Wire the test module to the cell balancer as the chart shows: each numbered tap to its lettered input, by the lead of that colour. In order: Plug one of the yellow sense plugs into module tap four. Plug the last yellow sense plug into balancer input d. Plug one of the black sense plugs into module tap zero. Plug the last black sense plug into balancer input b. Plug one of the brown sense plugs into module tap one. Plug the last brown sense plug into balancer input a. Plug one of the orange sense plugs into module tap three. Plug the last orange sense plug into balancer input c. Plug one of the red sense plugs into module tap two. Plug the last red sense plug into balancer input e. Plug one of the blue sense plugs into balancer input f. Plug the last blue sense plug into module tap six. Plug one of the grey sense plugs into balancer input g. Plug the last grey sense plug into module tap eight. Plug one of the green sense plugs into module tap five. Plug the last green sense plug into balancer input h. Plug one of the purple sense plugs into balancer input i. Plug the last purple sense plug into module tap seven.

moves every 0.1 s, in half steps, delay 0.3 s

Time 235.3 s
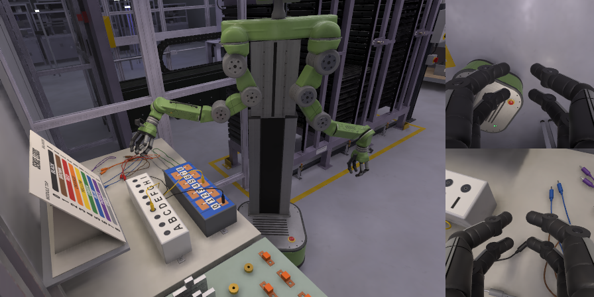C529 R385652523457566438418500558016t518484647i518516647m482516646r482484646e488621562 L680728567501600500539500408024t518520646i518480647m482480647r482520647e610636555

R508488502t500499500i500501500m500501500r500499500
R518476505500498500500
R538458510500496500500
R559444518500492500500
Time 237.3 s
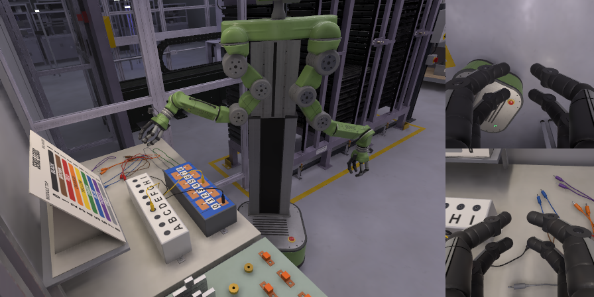C529 R396641525435556449439501579018t518483647i518517647m482517646r482483647e509626562 L680728567501600500539500408024t518520646i518480647m482480647r482520647e610635555

R477606491498528508500
R483592493498524508500
R491564494499516506500
R498542497499508503500
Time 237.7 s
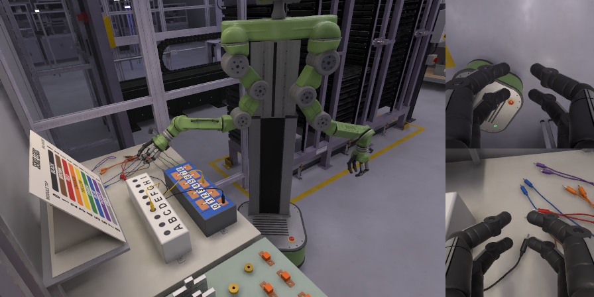C529 R389664523422551464458500591018t518483647i518517647m482517646r482483647e513632563 L680728567501600500539500408024t518520646i518480647m482480647r482520647e610635555

R500520500
R500508500
hold
hold
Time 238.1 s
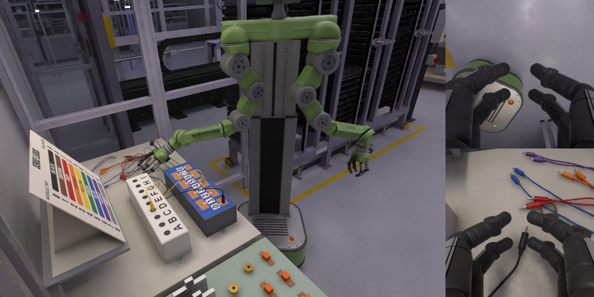C529 R387676522417548471467500595018t518483647i518517647m482517646r482483647e511635563 L680728567501600500539500408024t518520646i518480647m482480647r482520647e610635555

R501510502
R499522503500502500500
R499532503
R500532500
R501528502
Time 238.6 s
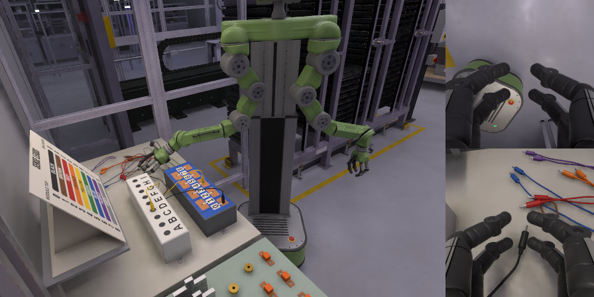C529 R387677522417548472467500595018t518483647i518517647m482517646r482483647e511635563 L680728567501600500539500408024t518520646i518480647m482480647r482520647e610635555

R500518500
R500510500
hold
R501504502
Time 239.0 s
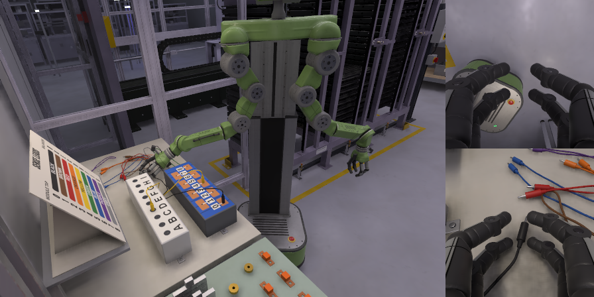C529 R387684522417548472468500595018t518483647i518517647m482517646r482483647e510637563 L680728567501600500539500408024t518520646i518480647m482480647r482520647e610635555

Rt500504500i500497500m500498501r500502501
Rt500506500i500495500m500496500r500504500
Rt500506500i500495500m500495500r500505500
Rt500506500i500495500m500494500r500506500
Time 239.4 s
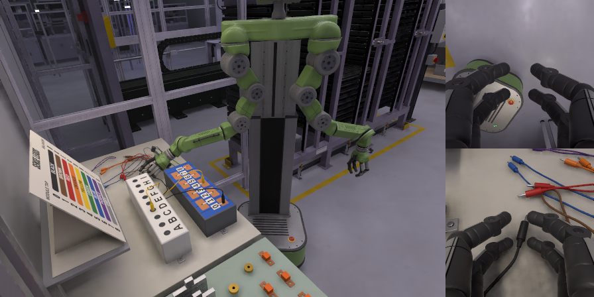C529 R387684522417548472468500595016t518484647i518516647m482517646r482483646e510637563 L680728567501600500539500408024t518520646i518480647m482480647r482520647e610635555

Rt500506500i500495500m500495500r500505500
Rt500506500i500495500m500495500r500506500
Ri500495500m500494500r500506500
Ri500495500m500494500r500507500
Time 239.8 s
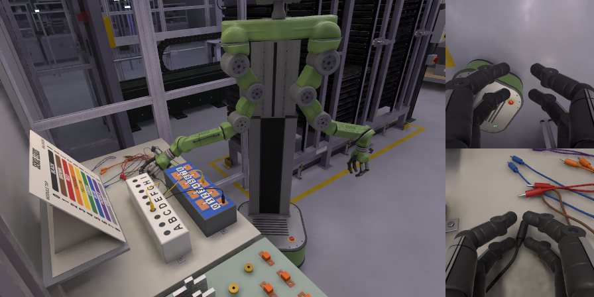C529 R387684522417548472468500595004t518491647i518511647m482512647r482487647e510637563 L680728567501600500539500408024t518520646i518480647m482480647r482520647e610635555

Rt500503498i500496498m500496498r500505497
Rt500505498i500495497m500495497r500507497
Rt500510496i500488495m500488494r500513494
Rt500512495i500484493m500484493r500517493
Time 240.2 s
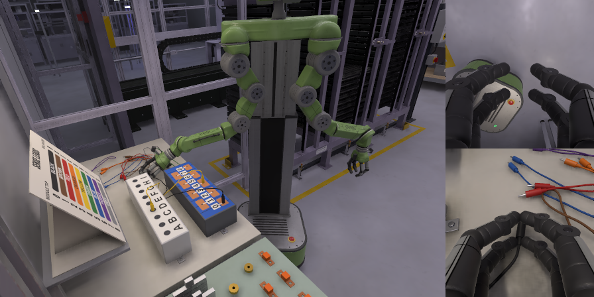C529 R387684522417548472468500595000t518494648i518507648m482509648r482489648e510637563 L680728567501600500539500408024t518520646i518480647m482480647r482520647e610635555

R500500500500500500500
hold
Rr500516493
hold
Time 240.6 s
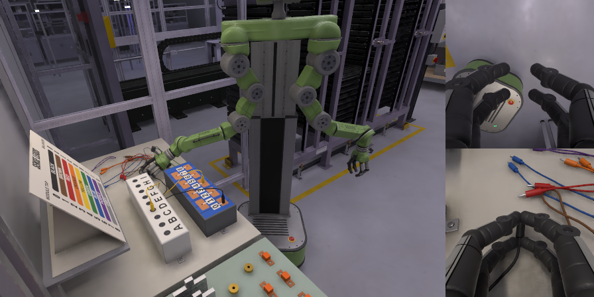C529 R387684522417548472468500595000t518496647i518507647m482508647r482491647e510637563 L680728567501600500539500408024t518520646i518480647m482480647r482520647e610635555

Rt500510495i500485493m500485493r500515493
R500502500t500505497i500491495m500491495r500510495
R500504500t500496499i500500498m500500498r500501498
Rt500490500i500506500m500505500r500496500
Ri500507500m500506500r500495500
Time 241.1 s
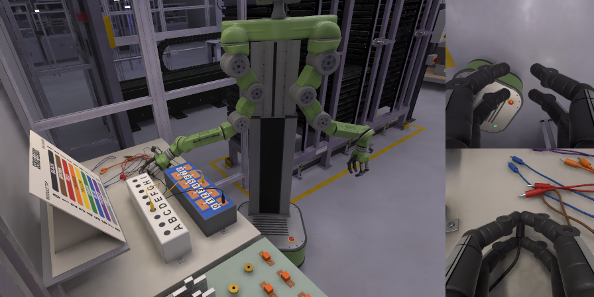C529 R387684522417548472468500595000t518496647i518507647m482508647r482491647e510637563 L680728567501600500539500408024t518520646i518480647m482480647r482520647e610635555

Rr500495500
Rm500505500r500495500
Rm500504501
Rt500504500i500497500m500499501r500501501
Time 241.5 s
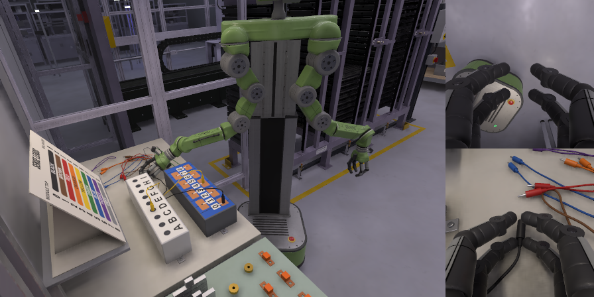C529 R387684522417548472468500595007t518488647i518511646m482511646r482489646e510637563 L680728567501600500539500408024t518520646i518480647m482480647r482520647e610635555

Rt500506500i500496500m500497501r500503501
Ri500495501m500496501
Rt500506500i500495500m500495500r500505500
Rt500505500i500495500m500494500r500506500
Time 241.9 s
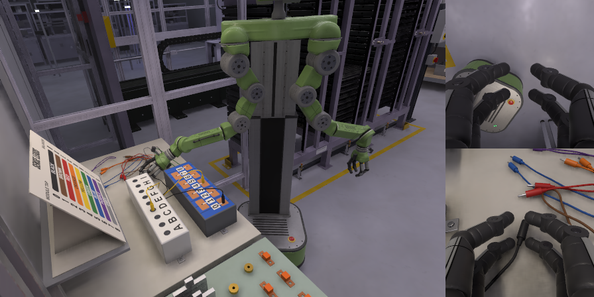C529 R387684522417548472468500595009t518488647i518513646m482514646r482486646e510637563 L680728567501600500539500408024t518520646i518480647m482480647r482520647e610635555

Ri500495500m500493500r500506500
Rt500501499i500498499m500498499r500502499
Rt500506498i500492497m500492497r500508497
R500506500t500510496i500487494m500487494r500513494
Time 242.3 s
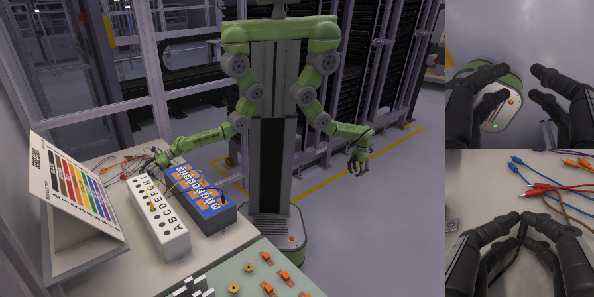C529 R387684522417548472468500595000t518494647i518508647m482511647r482490647e510637563 L680728567501600500539500408024t518520646i518480647m482480647r482520647e610635555

Rt500512495i500484493m500483493r500516493
hold
Rm500484493
hold
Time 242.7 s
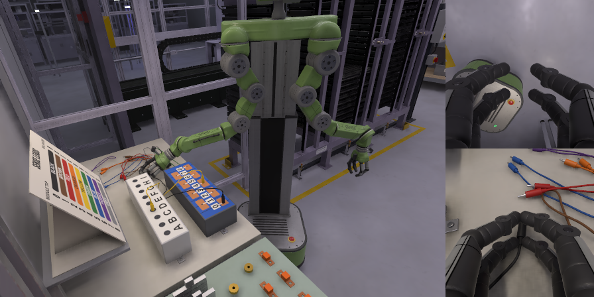C529 R387684522417548472468500595000t518496647i518507647m482510647r482492647e510637563 L680728567501600500539500408024t518520646i518480647m482480647r482520647e610635555

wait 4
R500490500500498500500
R501472502500494500500
R497442502500486500500
R496418505500476500500
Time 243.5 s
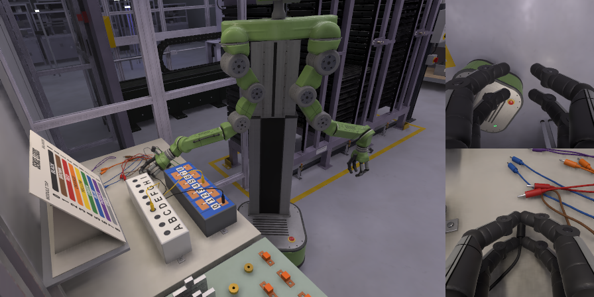C529 R387684522417547472468500595000t518496647i518507647m482509647r482492647e510637563 L680728567501600500539500408024t518520646i518480647m482480647r482520647e610635555

R498396504498468501500
R497382502498464501500
R493374500500464500500
R490374492500468500500
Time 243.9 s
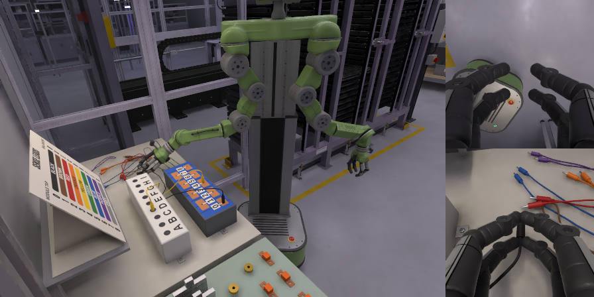C529 R387674523420548465460500591000t518496647i518507647m482509647r482492647e511635563 L680728567501600500539500408024t518520646i518480647m482480647r482520647e610635555

R492384467500476500500
R497398436502480499500
R511418410502480496500
R525436393505476494500
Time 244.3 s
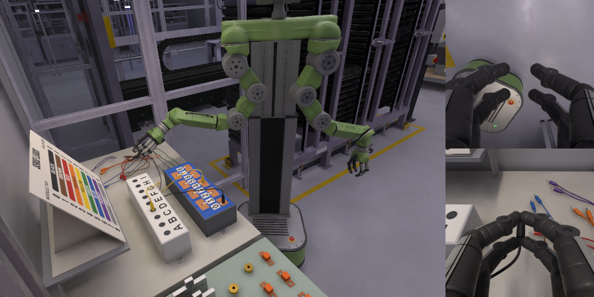C529 R386646521431547445437499578000t518496647i518507647m482509647r482492647e503630562 L680728567501600500539500408024t518520646i518480647m482480647r482520647e610635555

R534452384509470492500
R538462382512464489500
R539472383515460487500
R540478385516458489500
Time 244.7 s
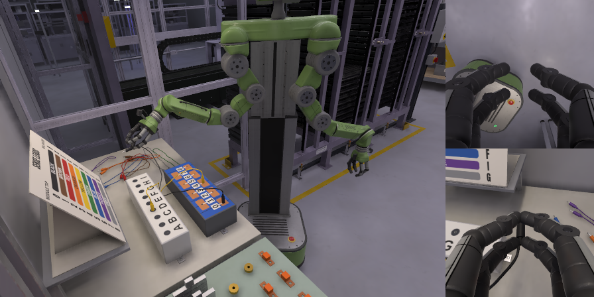C529 R388631504440550438428499569000t518496647i518507647m482509647r482492647e496626560 L680728567501600500539500408024t518520646i518480647m482480647r482520647e610635555

R540482390518456490500
R542484391520454491500
R542488396522454492500
R543492400523454494500
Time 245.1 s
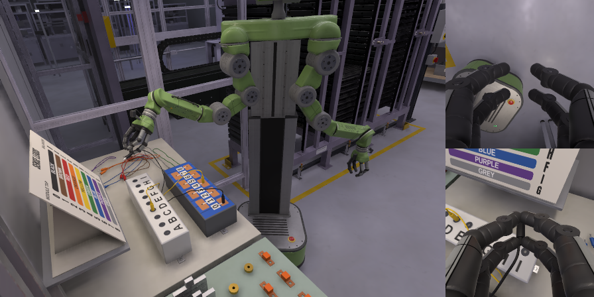C529 R397625480462561430412499547000t518496647i518507647m482509647r482492647e485619552 L680728567501600500539500408024t518520646i518480647m482480647r482520647e610635555

R543496404524452496500
R544498409523450499500
R546500412523450501500e458442417
R547502417524450503500e463440414
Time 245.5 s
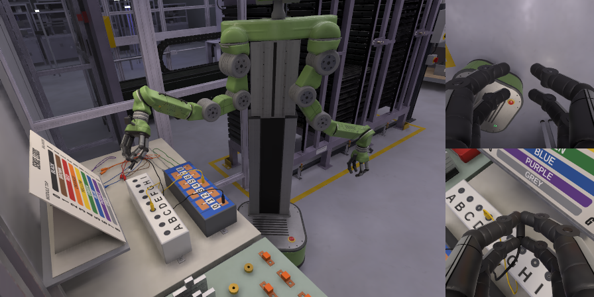C529 R407623455491574433401499512000t518496647i518507647m482509647r482492647e470605535 L680728567501600500539500408024t518520646i518480647m482480647r482520647e610635555

R546504422525450505500
R545506428523448509500
R546510437524448513500
R546512444523448516500
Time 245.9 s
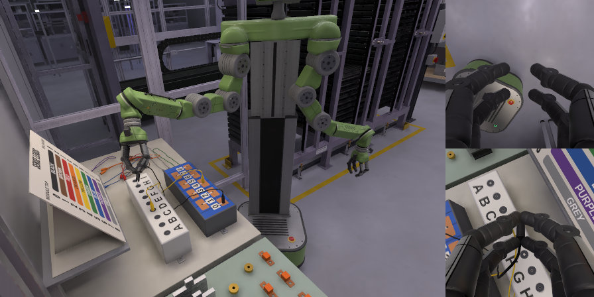C529 R417625437513585449403500476000t518496647i518507647m482509647r482492647e462592518 L680728567501600500539500408024t518520646i518480647m482480647r482520647e610635555

R544514450521446517500
R541514457521444520500
R533512470516448520500
R527512479514452520500
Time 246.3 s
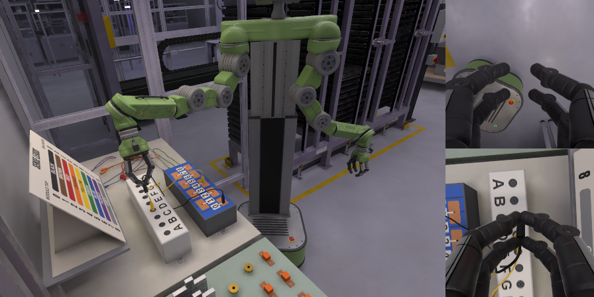C529 R425627425521593468416500445000t518496647i518507647m482509647r482492647e460581504 L680728567501600500539500408024t518520646i518480647m482480647r482520647e610635555

R521514488512452521500
R521514495511448526500
R519518499510444529500
R520522501509440530500
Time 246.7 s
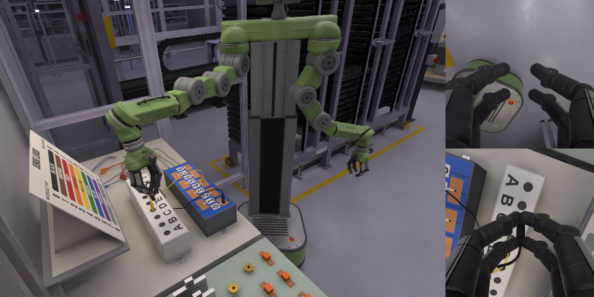C529 R433632418516598491447500415000t518496647i518507647m482509647r482492647e464568490 L680728567501600500539500408024t518520646i518480647m482480647r482520647e610635555

R518520502504440531500
R518524505502440530500
R515522507500442532500
R513522508496440532500
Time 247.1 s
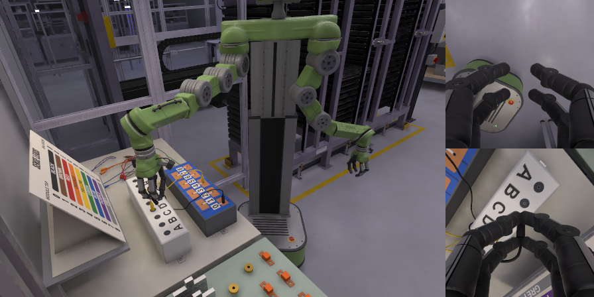C529 R435635417499600499480499402000t518496647i518507647m482509647r482492647e470574487 L680728567501600500539500408024t518520646i518480647m482480647r482520647e610635555

R512522506492440530500
R512524506490440528500
R508524504487444526500
R503522505486450522500
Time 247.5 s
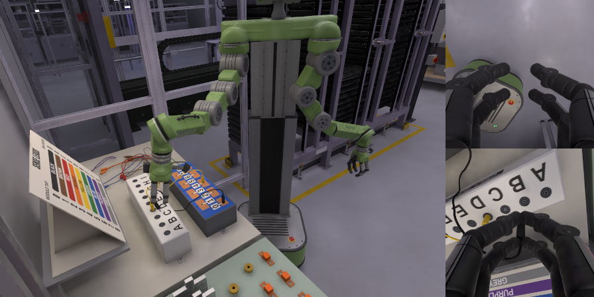C529 R438640418476597492529499404000t518496647i518507647m482509647r482492647e481602494 L680728567501600500539500408024t518520646i518480647m482480647r482520647e610635555

R501518504488460518500
R501514504491472511500
R501508504495484506500
R501502502
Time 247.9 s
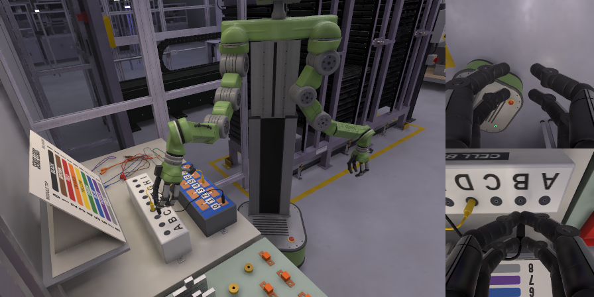C529 R439644418467591474560499420000t518496647i518507647m482509647r482492647e485615502 L680728567501600500539500408024t518520646i518480647m482480647r482520647e610635555

hold
R501500502
hold
hold
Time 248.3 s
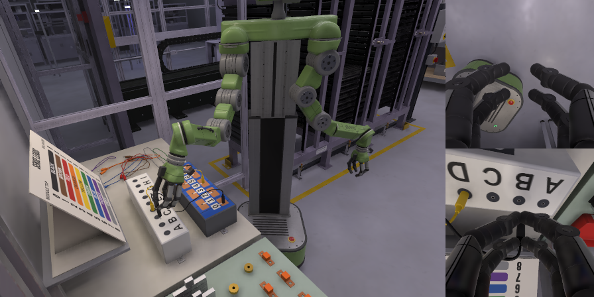C529 R439646418466587466571500429000t518496647i518507647m482509647r482492647e486620506 L680728567501600500539500408024t518520646i518480647m482480647r482520647e610635555

hold
R499498506
hold
hold
hold
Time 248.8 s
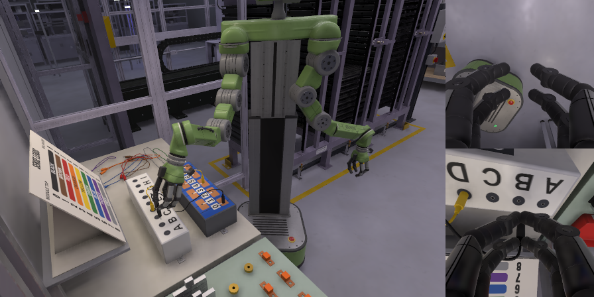C529 R439646418466588466570500429000t518496647i518507647m482509647r482492647e486620506 L680728567501600500539500408024t518520646i518480647m482480647r482520647e610635555

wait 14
R501500502
R502508503
R501518504
R501526504
R501526504
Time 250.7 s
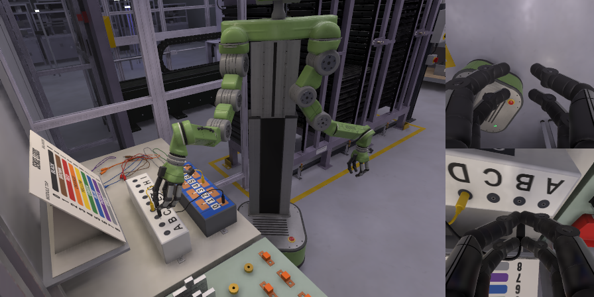C529 R439646418466588466570500429000t518496647i518507647m482509647r482492647e486620506 L680728567501600500539500408024t518520646i518480647m482480647r482520647e610635555

R501520504
R499514503
R501512502
R501512502500498500500
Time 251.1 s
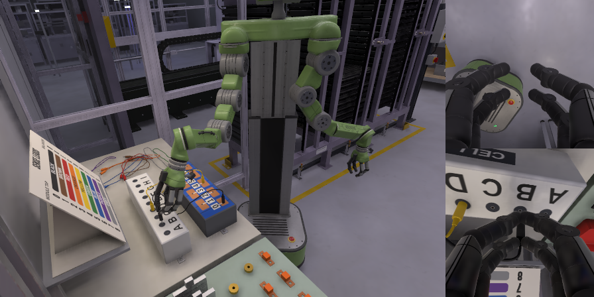C529 R439652419466588466570500429000t518496647i518507647m482509647r482492647e487622508 L680728567501600500539500408024t518520646i518480647m482480647r482520647e610635555

R501510502
R499512503
hold
R499508503
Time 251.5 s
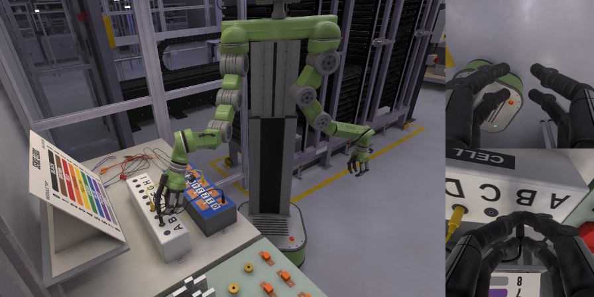C529 R439654419466587465571500430000t518496647i518507647m482509647r482492647e487623509 L680728567501600500539500408024t518520646i518480647m482480647r482520647e610635555

hold
hold
R499514503
R499520503t500514493i500479489m500478489r500520490
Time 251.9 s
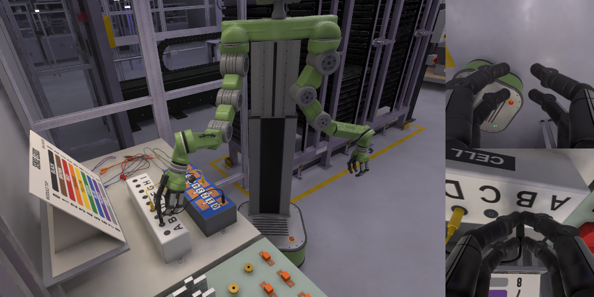C529 R439655419466587465571500430000t518496647i518507647m482509647r482492647e487624509 L680728567501600500539500408024t518520646i518480647m482480647r482520647e610635555

R499524503t500516491i500476487m500475487r500523488
R499526503t500517490i500476486m500475486r500523487
R501532504t500516491
R501536504t500516491
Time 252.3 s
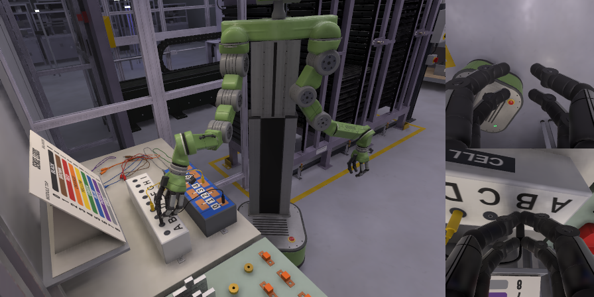C529 R439656419465587465571500429000t518496647i518507647m482509647r482492646e487624509 L680728567501600500539500408024t518520646i518480647m482480647r482520647e610635555

R499534503m500476487
hold
Rr500524488
hold
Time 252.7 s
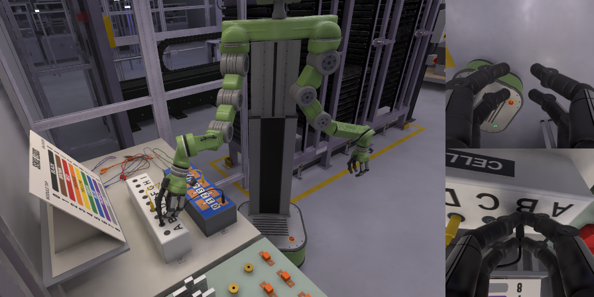C529 R440658419465586464571499429000t518497646i518507647m482508646r482492646e487625510 L680728567501600500539500408024t518520646i518480647m482480647r482520647e610635555

R499528503505500497500
R499532503
R499538503
hold
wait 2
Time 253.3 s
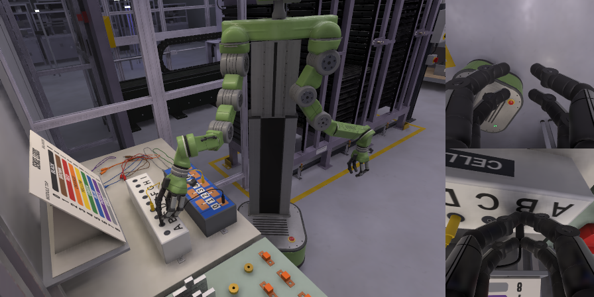C529 R440658419464586463571499429000t518497646i518507647m482508646r482492646e488625510 L680728567501600500539500408024t518520646i518480647m482480647r482520647e610635555

R499528503t500514492i500478488m500479489r500521489
R499518503t500503496i500490494m500490494r500510495
R498508501t500492499i500504498m500503499r500497499
R501500502t500496500i500502500m500501500r500500501
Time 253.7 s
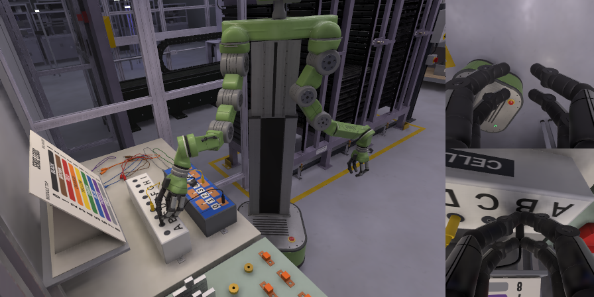C529 R440658419464586463571499429000t518497646i518507647m482508646r482492646e488625510 L680728567501600500539499408024t518520646i518480647m482480647r482520647e610635555

R502486503t500492501i500508501m500507501r500494501
R503470505t500491501i500510502m500510502r500490502
R503444505m500508501
R503422508i500505500m500504500r500495500
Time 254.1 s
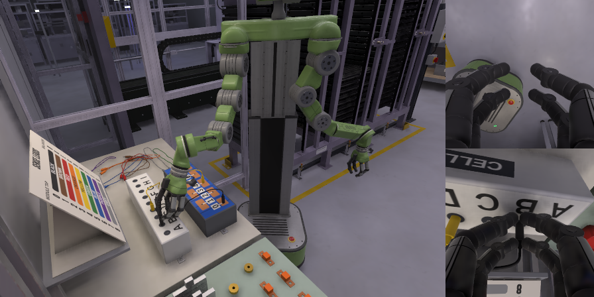C529 R440658419465587465571500429002t518491646i518509646m482510646r482490646e488625510 L680728567501600500539500408024t518520646i518480647m482480647r482520647e610635555

R502408506r500499500
R499412503
R496436498r500501500
R494462495
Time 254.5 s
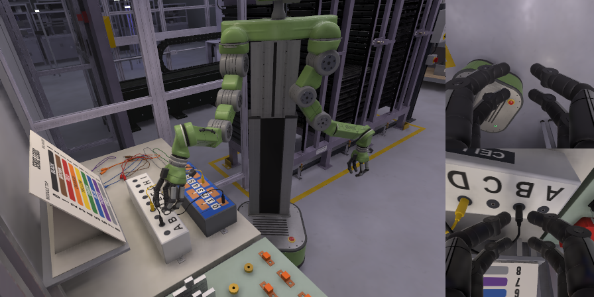C529 R440646419466587465571500430019t518482647i518517647m482518647r482482647e487622508 L680728567501600500539500408024t518520646i518480647m482480647r482520647e610635555

R495484496
hold
hold
hold
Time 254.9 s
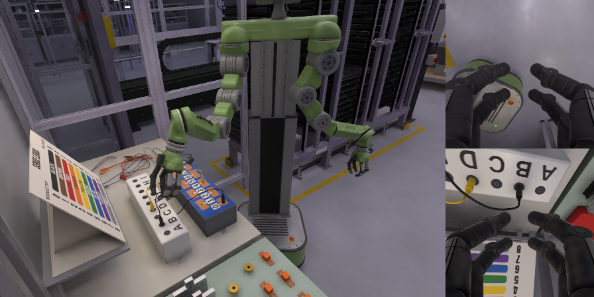C529 R440634419466587466571500429019t518482647i518518647m482518646r482482647e485616504 L680728567501600500539500408024t518520646i518480647m482480647r482520647e610635555

B500500498
B501498491
B503497480
B505495468
B506493458
